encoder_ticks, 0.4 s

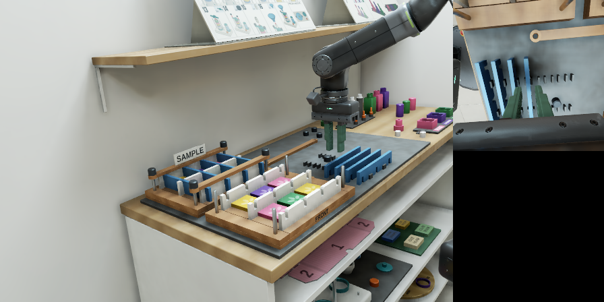R joints -37 22 93 0 65 104, 435 199 81, 0 0 -100, 93 38 0, 21. Torso joints 327. Base. Camera -386 845 414, 88 -36 -30, -40 -91 -9
1631,2299,3109,2052,2784,3234,21,327,0,0,2048

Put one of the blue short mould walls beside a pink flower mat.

1639,2299,3114,2049,2779,3228,21,327,0,0,2048
